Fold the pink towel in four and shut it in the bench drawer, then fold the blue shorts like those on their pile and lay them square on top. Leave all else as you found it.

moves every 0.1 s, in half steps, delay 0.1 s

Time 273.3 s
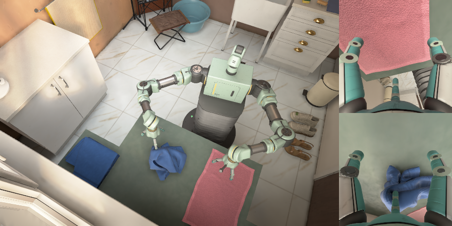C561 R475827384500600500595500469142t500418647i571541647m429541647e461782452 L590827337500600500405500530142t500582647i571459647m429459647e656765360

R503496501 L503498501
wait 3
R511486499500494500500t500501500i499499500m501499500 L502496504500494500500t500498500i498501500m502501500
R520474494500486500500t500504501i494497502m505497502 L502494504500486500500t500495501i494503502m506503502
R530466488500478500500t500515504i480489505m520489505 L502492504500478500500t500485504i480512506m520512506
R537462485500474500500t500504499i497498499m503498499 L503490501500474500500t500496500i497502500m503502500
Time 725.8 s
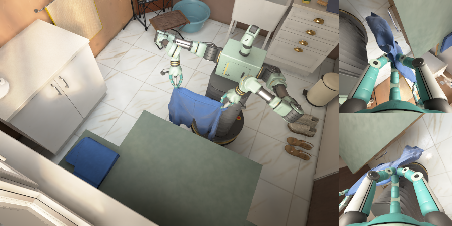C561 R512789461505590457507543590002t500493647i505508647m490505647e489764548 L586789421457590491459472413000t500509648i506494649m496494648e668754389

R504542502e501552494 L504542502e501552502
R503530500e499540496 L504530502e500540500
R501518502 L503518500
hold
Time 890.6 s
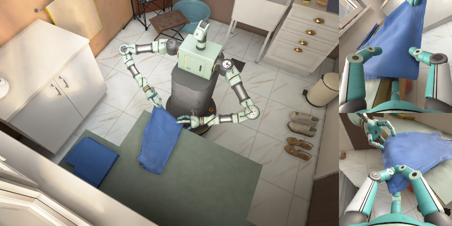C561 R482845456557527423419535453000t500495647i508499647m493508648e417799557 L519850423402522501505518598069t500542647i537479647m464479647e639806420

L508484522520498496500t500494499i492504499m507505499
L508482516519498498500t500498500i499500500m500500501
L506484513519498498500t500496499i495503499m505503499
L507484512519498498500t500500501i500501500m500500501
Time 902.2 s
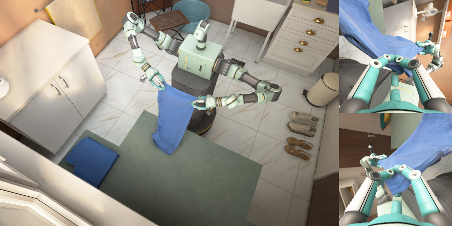C561 R492775450566541437497585553000t500495647i508498647m496510648e437730553 L539783425411540521455415473001t500502647i505494648m488491646e658766433

hold
L500496503
hold
hold
hold
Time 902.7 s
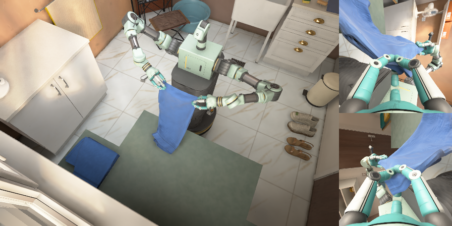C561 R493775450566541438498584554000t500495647i508498647m496510648e437730552 L540783425411541521455415472001t500502647i505494648m488491646e659766434

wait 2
R500494503 L501492504
R500484503e499490496 L501484504e497492497
R500472503e499476496 L501472504e497478497
R500456503e498460494 L501458502e497462497
R500444503e499448496 L501444502e497450497
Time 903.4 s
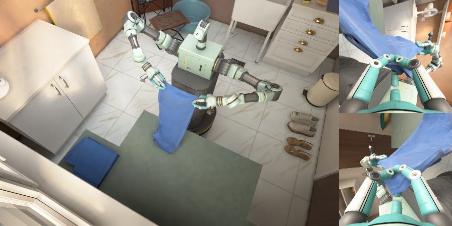C561 R493773450566541438498584553000t500495647i508498647m496510648e438726553 L540781425411541521455415472001t500502647i505494648m488491646e659763434

R500432503e503440497 L501432502e496442498
R500432503e503440497 L500430503e496440498
R500436503e503442497 L500436503e496442498
R501440504e502444496 L500440503e496444498
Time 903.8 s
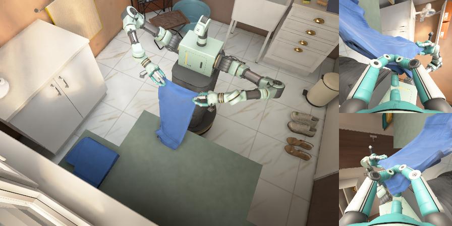C561 R493763450566541437498584553000t500495647i508498647m496510648e438717553 L540771425411541521455415472001t500502647i505494648m488491646e659754434

R501444504e498448494 L501444502e499446498
R501444504e498446494 L501442502e499444498
R500444503e498446494 L503442503e499444498
R500442503e501444494 L501440504e497444497
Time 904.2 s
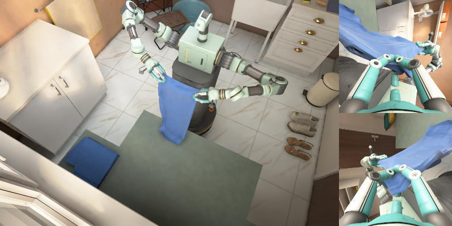C561 R493755450566541438498584554000t500495647i508498647m496510648e438710553 L540763425411541521455415472001t500502647i505494648m488491646e659747434

R500440503e501444494 L501440504e497444497
R500440503e501444494 L500440503e496442498
R501442504e498446494 L500444503e497444497
R501442504e498446494 L500442503e497442497
